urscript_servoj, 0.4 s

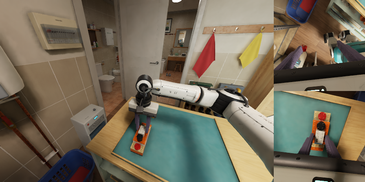R joints 84 39 -78 102 -93 99 -76, 457 -169 95, 0 0 -100, 66 75 0, 42. L joints 12 121 34 125 -37 103 -132, 232 293 325, 0 0 -100, 0 -100 0, 128. Torso joints 364. Base. Head -20 29. Camera 156 -31 501, 83 -29 -48, -34 -94 0
servoj([1.4692, 0.6852, -1.3617, 1.7878, -1.6202, 1.7297, -1.3330]) # right
rq_move(172) # right
servoj([0.2071, 2.1167, 0.5905, 2.1833, -0.6390, 1.8011, -2.2968]) # left
rq_move(0) # left
set_torso([0.364])
set_base([0.000, 0.000, 0.0000])
set_head([-0.3423, 0.4989])

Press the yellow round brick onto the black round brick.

servoj([1.5056, 0.7093, -1.3377, 1.6416, -1.6036, 1.7665, -1.2482]) # right
set_base([0.000, 0.000, 0.0001])
set_head([-0.3400, 0.4990])
